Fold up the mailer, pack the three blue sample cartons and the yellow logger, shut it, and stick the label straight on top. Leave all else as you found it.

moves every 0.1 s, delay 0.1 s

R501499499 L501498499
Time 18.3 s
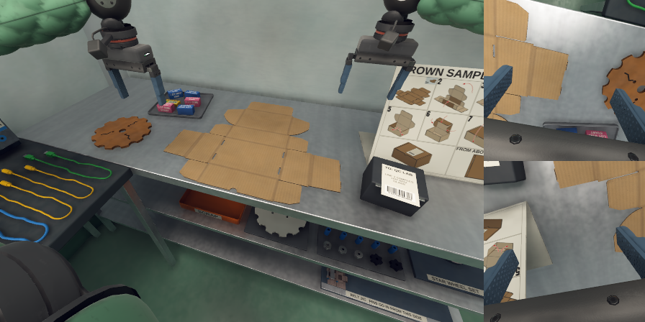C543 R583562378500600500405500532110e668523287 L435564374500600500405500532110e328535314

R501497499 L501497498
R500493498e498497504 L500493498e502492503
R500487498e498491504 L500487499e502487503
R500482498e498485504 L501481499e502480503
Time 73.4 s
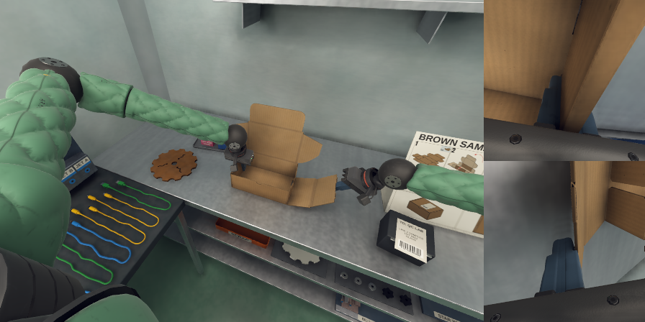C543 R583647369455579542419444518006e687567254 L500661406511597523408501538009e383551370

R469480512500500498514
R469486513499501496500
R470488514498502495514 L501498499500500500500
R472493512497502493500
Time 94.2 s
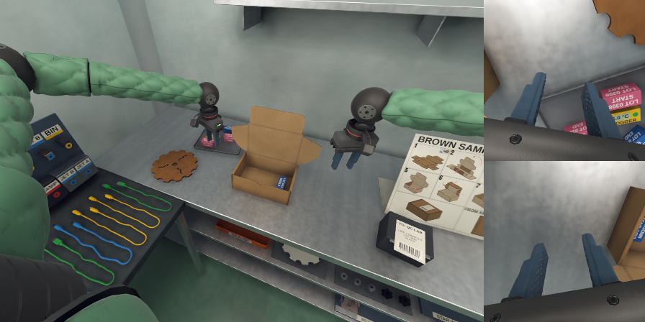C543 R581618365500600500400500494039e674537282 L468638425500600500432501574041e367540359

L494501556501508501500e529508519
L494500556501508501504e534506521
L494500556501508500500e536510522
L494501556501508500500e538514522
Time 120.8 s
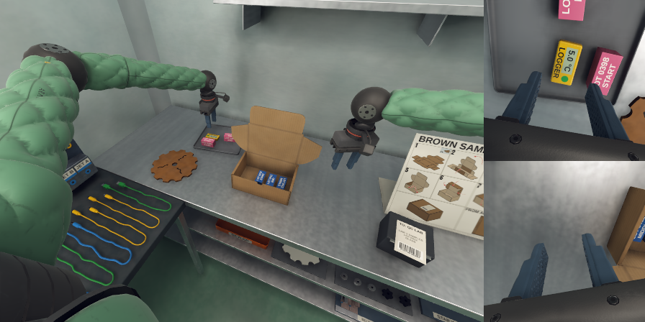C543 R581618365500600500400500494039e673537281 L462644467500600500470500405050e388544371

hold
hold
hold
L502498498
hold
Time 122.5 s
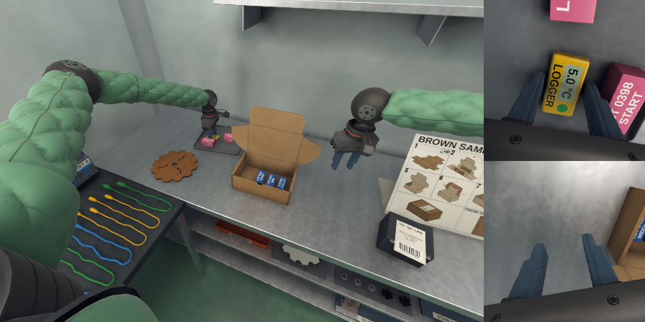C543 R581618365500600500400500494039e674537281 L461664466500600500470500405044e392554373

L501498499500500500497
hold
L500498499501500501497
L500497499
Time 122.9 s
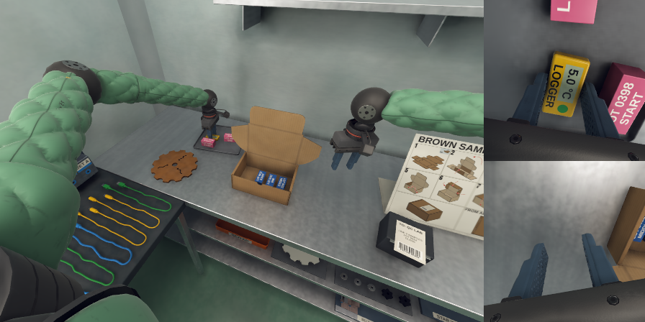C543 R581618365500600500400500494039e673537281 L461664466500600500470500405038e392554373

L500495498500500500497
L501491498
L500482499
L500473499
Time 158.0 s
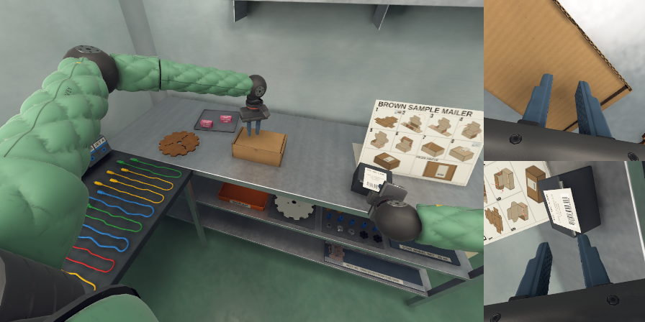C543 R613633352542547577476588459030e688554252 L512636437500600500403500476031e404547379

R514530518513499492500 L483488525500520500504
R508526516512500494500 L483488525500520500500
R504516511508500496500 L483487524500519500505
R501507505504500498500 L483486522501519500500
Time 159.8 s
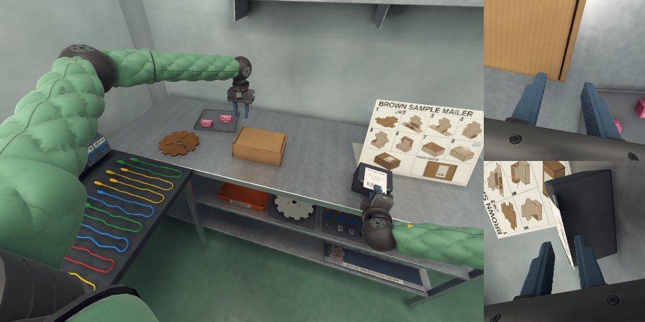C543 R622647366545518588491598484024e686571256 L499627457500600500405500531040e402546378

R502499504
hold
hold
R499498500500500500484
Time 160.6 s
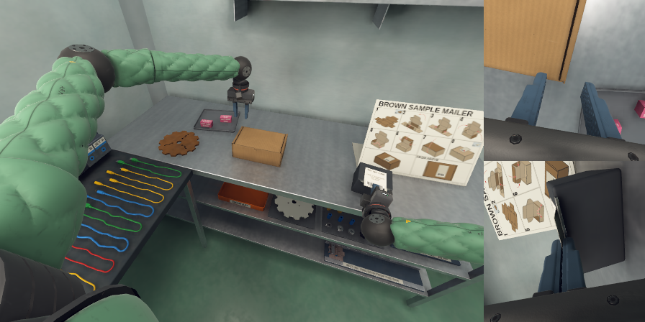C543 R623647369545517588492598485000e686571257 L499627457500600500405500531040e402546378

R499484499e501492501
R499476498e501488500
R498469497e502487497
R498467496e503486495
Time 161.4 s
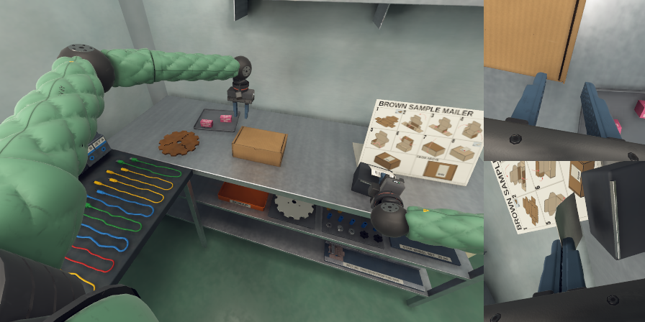C543 R623630368545518588491598485000e688562252 L499627457500600500405500531040e402546378

R500499499501500499500
R500499500
hold
hold
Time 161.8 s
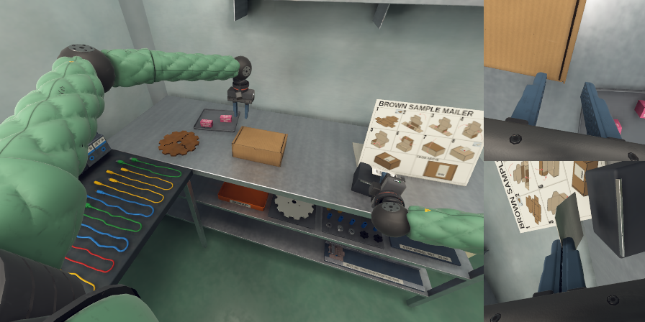C543 R623629367545517588492599485000e688562252 L499627457500600500405500531040e402546378

hold
hold
R499498499
hold
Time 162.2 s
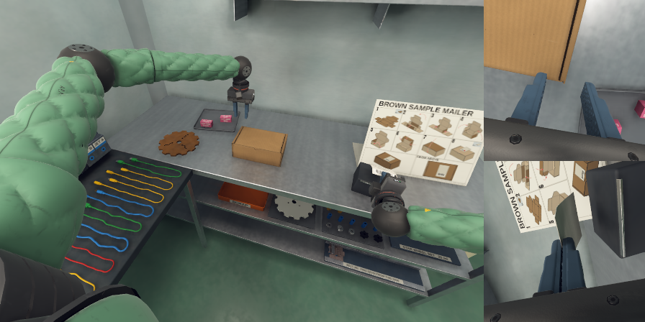C543 R623629368545517588492599485000e688562252 L499627457500600500405500531040e402546378

hold
hold
R493498503
R485498510500499500500
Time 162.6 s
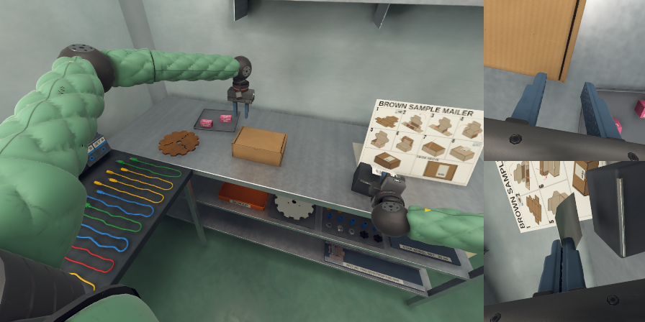C543 R622629368545517588492599485000e688562252 L499627457500600500405500531040e402546378

R473498520500498500500e486501538
R462497529500498500500e480501551
R455496534500498500500e475503557
R453498535499497500500e472507555
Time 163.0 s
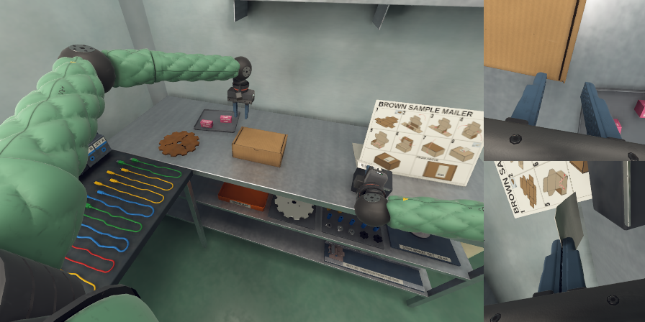C543 R611629377543517589492599485000e683563264 L499627457500600500405500531040e402546378

R452496535500497500500e469507554
R454496534500497500500e469506550
R454496534e467506549
R454496535500497500500e465508546
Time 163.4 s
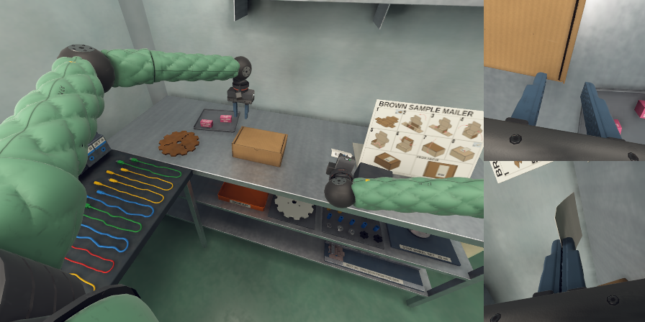C543 R592628391539517590493598484000e672565285 L499627457500600500405500531040e402546377

R453497535500497500500e464508544
R454497535500497500500e462508542
R454497535500497500500e460507541
R454496534500497500500e460506538
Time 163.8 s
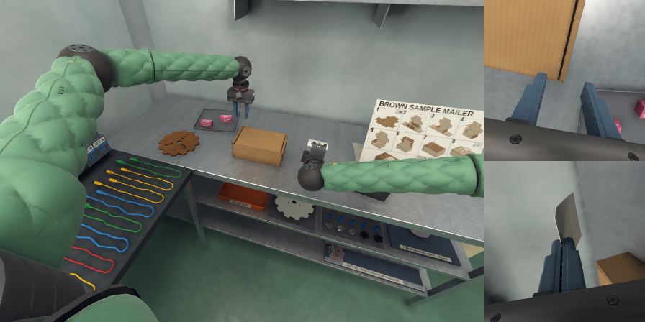C543 R573627406536517592494598484000e658567302 L499627456500600499405500531040e402546377

R453497532e461507535
R455498527500498501500e460509532
R455499522500498501500e461509529
R455500518500498500500e462510526
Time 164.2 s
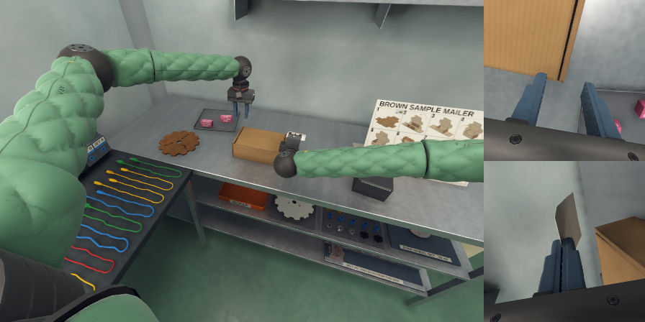C543 R554627419533518593494598483000e643568316 L499627456500600500405500531040e402546377

R453501516500498500500e459511526
R455501514500498500500e460512523
R457501512e462513520
R459500511e463512518
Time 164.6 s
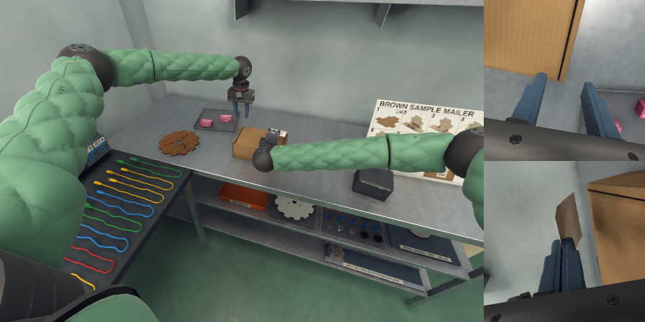C543 R535628426531518593494598483000e628571326 L499627456500600500405500531040e403546377

R468500509500499500500e470508514
R480499506
R492499501
R498498499
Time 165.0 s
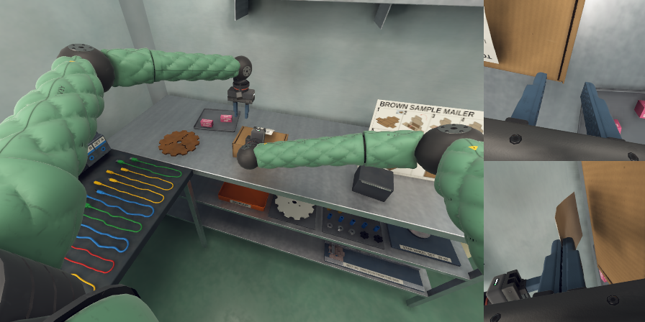C543 R523629429530518594495598483000e616573332 L500627456500600500405500531040e403546377

hold
hold
L500498499
hold
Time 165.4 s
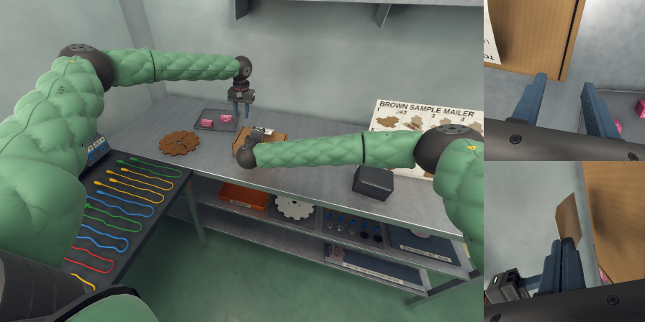C543 R523628429530518594495598483000e615574332 L500627456500600500405500531040e403546377

R501499499
R502499498
hold
hold
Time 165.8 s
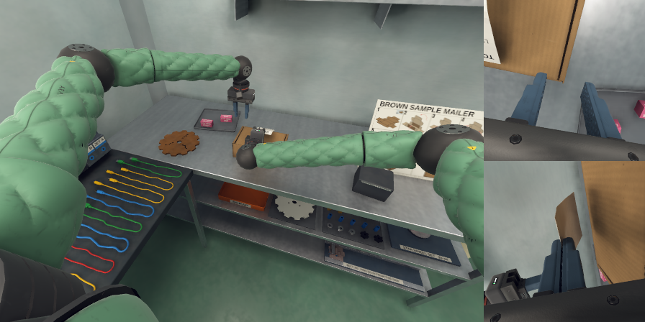C543 R523629429530518594495598483000e616574332 L500627456500600500405500531040e403546377

hold
R501503500501500500500
R501509500 L501498498
R501512499 L506500497
R500513498 L514502494
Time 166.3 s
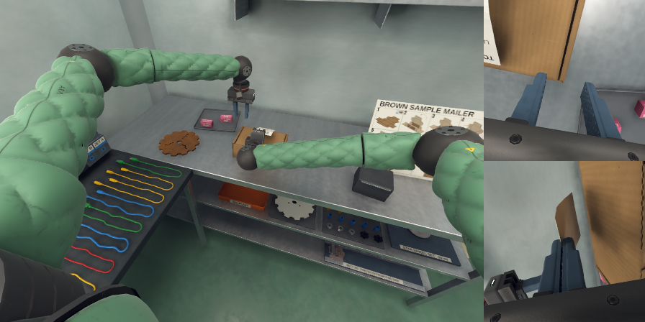C543 R523631430530517594495598484000e616575332 L500627456500600500405500531040e403546377

R500512497502500499500e493511501 L524505490
R499512495504500499500e491511502 L533508487501500500500
R499511494505500499500 L538510486
R499513494505500499500 L539510485e535509509
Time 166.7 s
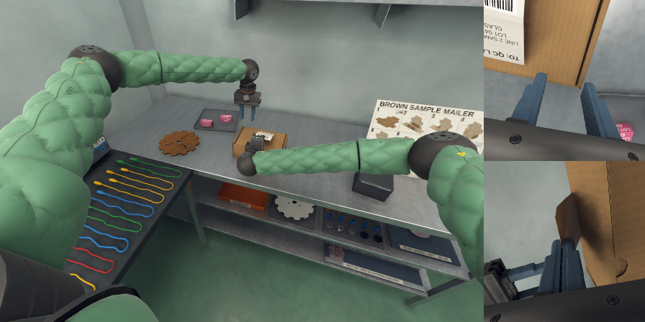C543 R523636429530515594495599486000e614578332 L508629453500600500405500531040e408547378

R499510496504500499500 L539509485
R500506497503500499500 L536508486
R500502497 L528507488
L519506492
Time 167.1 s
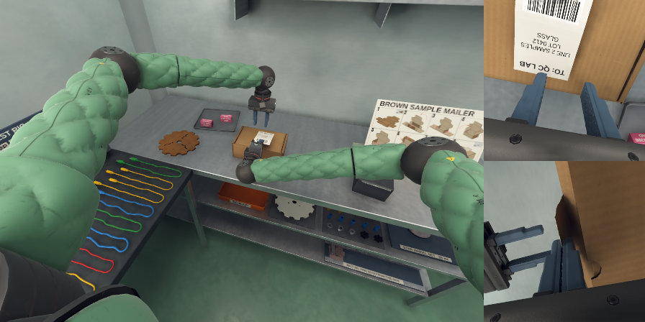C543 R522641428530509595497600492000e612582332 L524634448500600500405500531040e419548381

L508513496
L504523497e516516503
L500522499
L500514499
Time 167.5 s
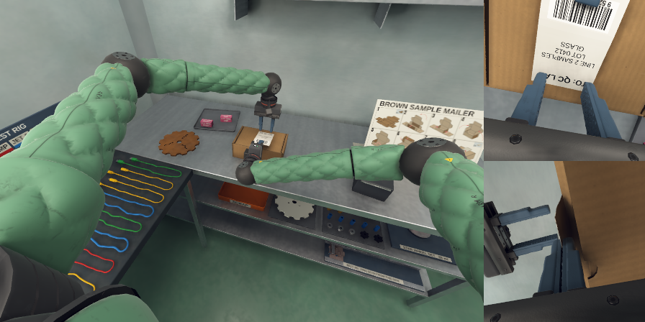C543 R522641427530508595497600492000e612583332 L529640446500600500405500531040e423552382

L500507499
L501504498
hold
R501498499500500500510
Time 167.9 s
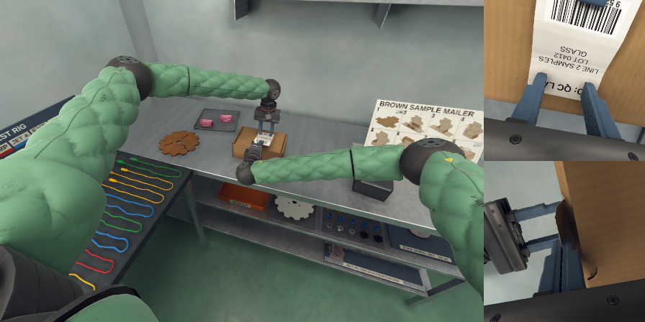C543 R522642427530508595497600492000e612583332 L529645446500600500405500531040e424554382

R501497499500500500508 L500501499
R500495498
hold
hold
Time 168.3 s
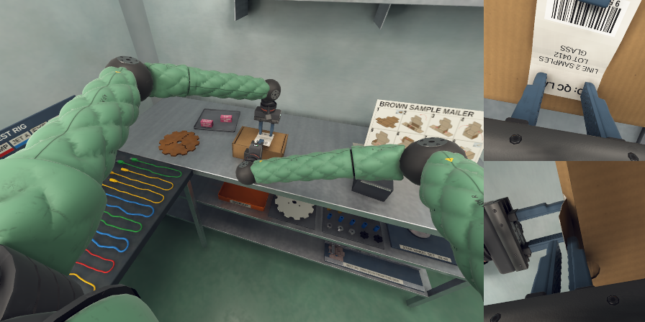C543 R522641428530509595497600492006e612582332 L529645446500600501405500531040e424554383

R500498496
R498498491
R496498484
R495497479500500500506e501503499 L500500498
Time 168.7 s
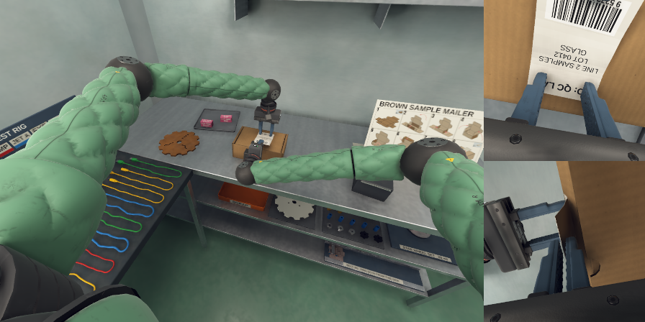C543 R522641426530508595497600492006e612583332 L529645446500600501405500531040e424554383

R501493476499501502500e504501498 L499495496
R509489476498503504517e511500495 L498490491
R521482476497506507500e521500490 L495490480
R530477476496508509512e528500486 L492496472
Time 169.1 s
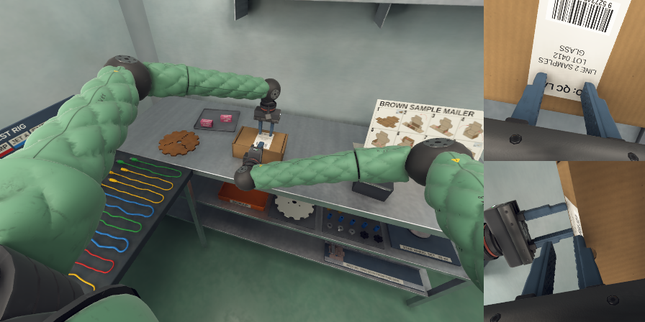C543 R522639417532511594495599490023e615582330 L528644445500600500405500531040e423553382

R536475476495510511500e532499483 L494504477
R536476477495510511511e532499482 L497509489
R536476477495510511500e532499481 L500508497
R533479479495509510504e528500482 L500502499
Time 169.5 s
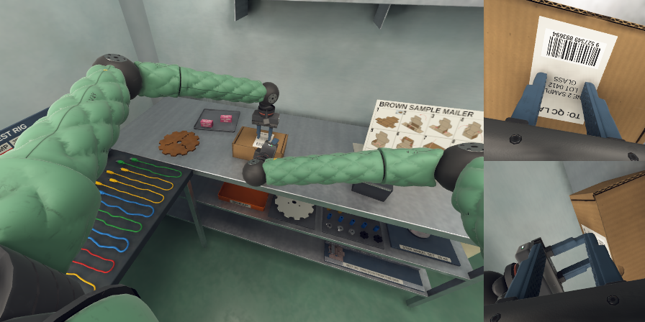C543 R536630408541523588479597485046e629581324 L526645437500600501405500531040e417553381

R526482483496507507500 L499495497
R516488489498504505500 L498490492
R507494494499502502500 L494491481
L491496472
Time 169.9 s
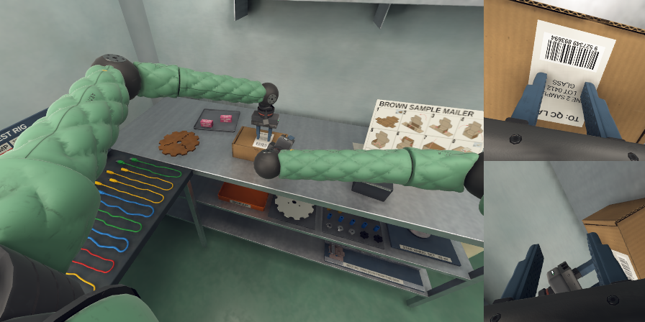C543 R546623401546533583467593482050e638580318 L525644436500600500405500531040e416552381

L493505478e496503499
L498509488e504506501
R502499499 L501507497
hold
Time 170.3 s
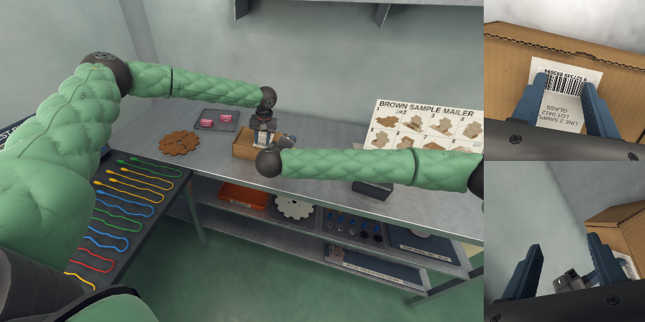C543 R547622401546533582466592482050e639579318 L523645428500600501405500531040e412551380

hold
hold
L500492499
L499482499
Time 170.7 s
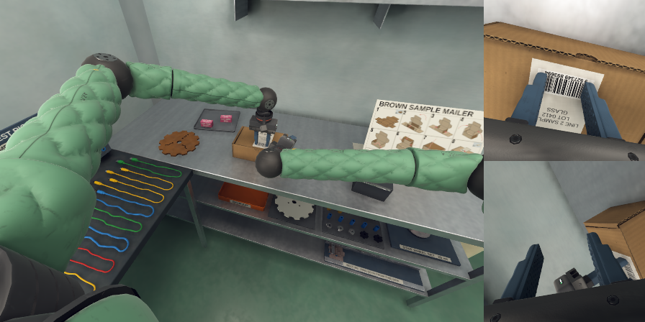C543 R547623401546533582466592482050e639580318 L523646429500600501405500531040e411552380

L492469501
L481463502500500500508
L467463504e476486492
L456467506500500500513e471489490
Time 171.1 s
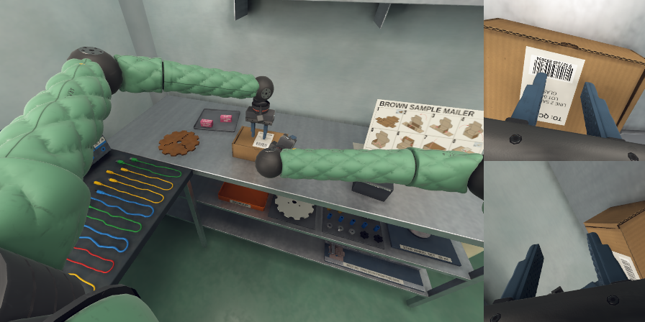C543 R547623401546533582466592482050e638579317 L517634429500600500405500531048e406548378

L450469509e468491488
L451472508500500501507e469494487
R501499499 L452471509e470493486
L455472507e472495486
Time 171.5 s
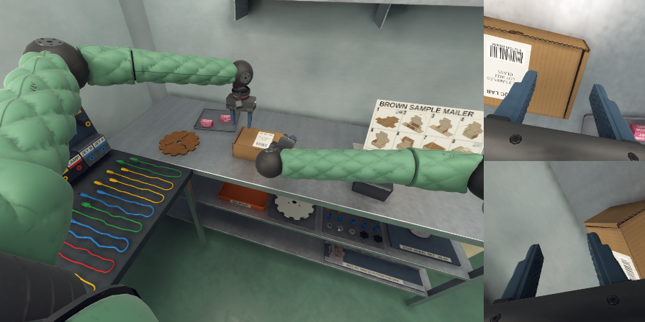C543 R547623401546533582466592482050e639579318 L497622433500600501405500531060e391542372

L464477505e479497489
L475483503e489499494
L489491501
hold
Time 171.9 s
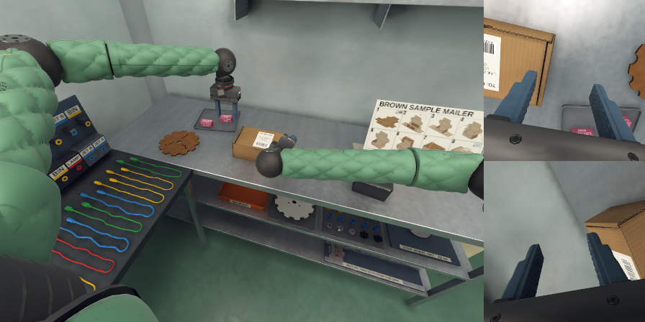C543 R547622401546533582466592482050e639579318 L484614435500600501405500531060e380539366

hold
hold
hold
hold
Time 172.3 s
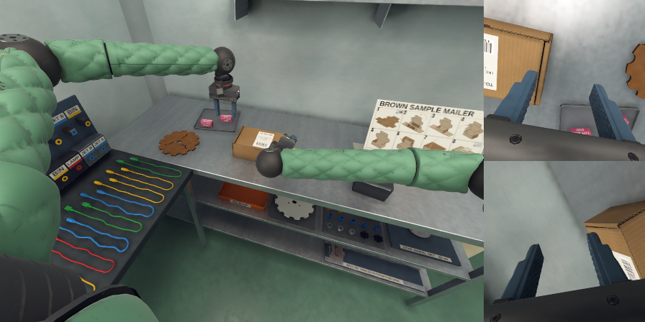C543 R547622401546533582466592482050e639579317 L483614435500600501405499531060e379539366

hold
hold
hold
hold
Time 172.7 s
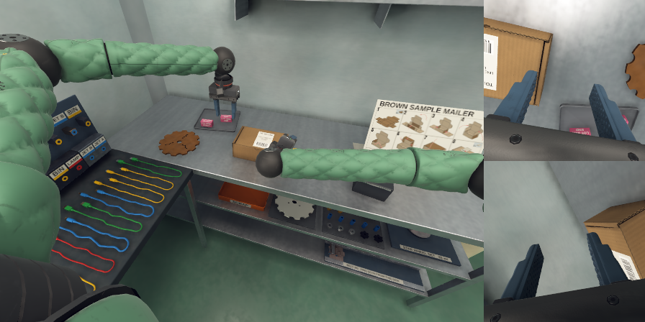C543 R547622401546533582466592482050e639579317 L483614435500600501405499531060e379539366

hold
hold
hold
hold
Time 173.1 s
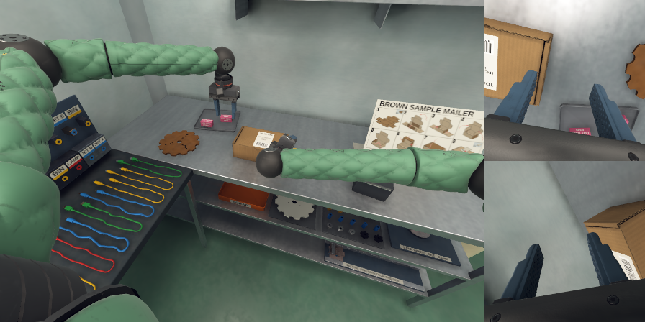C543 R547622401546533582466592482050e639579317 L483614435500600501405499531060e379539366

done
